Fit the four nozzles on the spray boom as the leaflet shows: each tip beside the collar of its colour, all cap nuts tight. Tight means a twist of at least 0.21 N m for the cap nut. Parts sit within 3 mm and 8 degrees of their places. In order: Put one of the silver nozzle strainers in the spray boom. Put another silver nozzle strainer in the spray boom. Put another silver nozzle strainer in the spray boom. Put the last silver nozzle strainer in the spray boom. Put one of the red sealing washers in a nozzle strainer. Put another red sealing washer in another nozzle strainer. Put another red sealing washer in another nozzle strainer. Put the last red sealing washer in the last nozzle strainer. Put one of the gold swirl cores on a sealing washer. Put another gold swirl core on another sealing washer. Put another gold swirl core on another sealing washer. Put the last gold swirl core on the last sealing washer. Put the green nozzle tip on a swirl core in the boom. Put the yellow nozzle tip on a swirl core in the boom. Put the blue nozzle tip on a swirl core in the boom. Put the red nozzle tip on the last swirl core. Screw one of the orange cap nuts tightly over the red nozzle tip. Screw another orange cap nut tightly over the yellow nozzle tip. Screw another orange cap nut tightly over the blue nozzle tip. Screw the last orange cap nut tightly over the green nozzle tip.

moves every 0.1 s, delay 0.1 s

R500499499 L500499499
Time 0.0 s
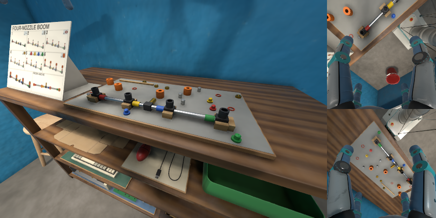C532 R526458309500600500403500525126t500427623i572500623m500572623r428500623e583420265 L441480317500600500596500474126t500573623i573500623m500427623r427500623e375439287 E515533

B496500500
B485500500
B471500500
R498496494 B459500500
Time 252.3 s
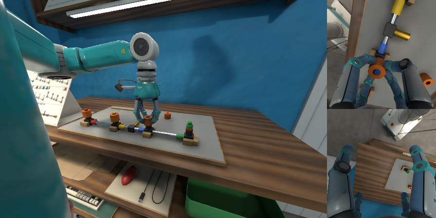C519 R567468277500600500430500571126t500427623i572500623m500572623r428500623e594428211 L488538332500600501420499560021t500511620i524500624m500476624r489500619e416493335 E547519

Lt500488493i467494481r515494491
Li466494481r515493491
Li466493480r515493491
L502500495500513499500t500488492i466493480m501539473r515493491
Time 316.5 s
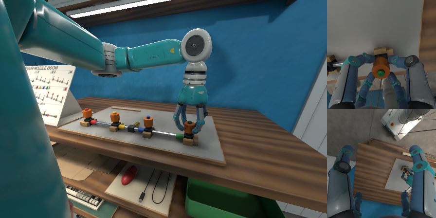C519 R567468277500600500430500571126t500427623i572500623m500572623r428500623e594428211 L522539320500600500590500543038t500526623i526500623m500474623r474500623e453492342 E547519

L499499499500443500500
L499499499501444500500
L499499499501444500500
L500498500500443499500
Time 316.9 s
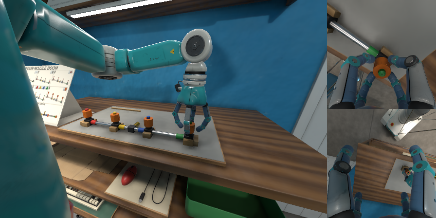C519 R567468277500600500430500571126t500427623i572500623m500572623r428500623e594428211 L522540320500600500529500596038t500526623i526500623m500474623r474500623e453494342 E547519

L500499500500443499500
L500499499501444500500
L500498499501447500500
L499498499500466500500
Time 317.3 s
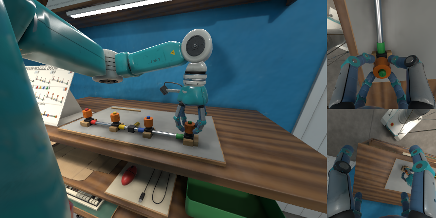C519 R567468277500600500430500571126t500427623i572500623m500572623r428500623e594428211 L522540320500600500448500586038t500526623i526500623m500474623r474500623e453497341 E547519

hold
hold
hold
L500499500t500496500i495500500m500505500r504500500
hold
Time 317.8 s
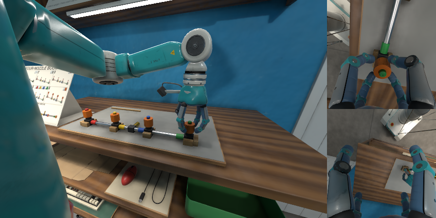C519 R567468277500600500430500571126t500427623i572500623m500572623r428500623e594428211 L522539320500600500432500574038t500526623i526500623m500474623r474500623e453498341 E547519

L500499499500501500500t500496500i495500500r505500500
L499499499500502500500t500496500i495500500m500505500r505500500
L499498499500512500500t500500501i495500500m500505500r505500500
L499498499500530500500t500501500i494500500m500505500r505500500
